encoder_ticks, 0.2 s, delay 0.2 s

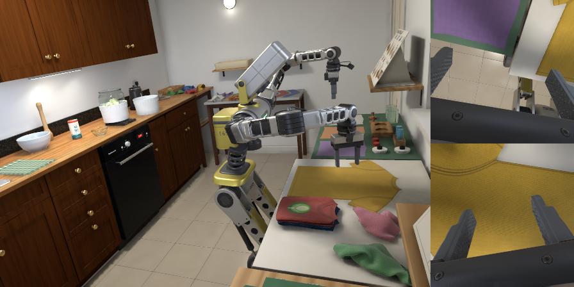R joints 107 35 -106 96 -76 83 -53, 464 -145 955, 0 0 -100, -93 -36 0, 66. L joints -18 132 30 93 130 -93 22, 401 342 1134, 0 0 -100, 0 -100 0, 110. Torso joints 370. Base. Camera 479 -1436 1501, -39 87 -31, 92 36 -14
3269,2448,843,3136,1178,2991,1444,66,1844,3548,2393,3110,3524,988,2302,110,370,0,0,2048

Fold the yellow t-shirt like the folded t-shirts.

3253,2465,801,3107,1165,2952,1566,59,1844,3547,2393,3110,3524,988,2302,110,370,0,0,2048
